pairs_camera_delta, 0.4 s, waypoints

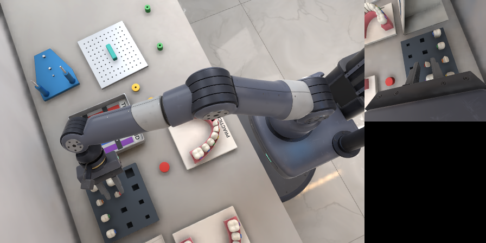R -194 199 908, 25 75 62, -91 40 -11, 30. Base. Camera 1868, 0 -27 -96

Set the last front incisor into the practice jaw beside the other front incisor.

position x=-1 y=+11 z=+36 | base forward=+0 left=+0 turn_left=+0.0
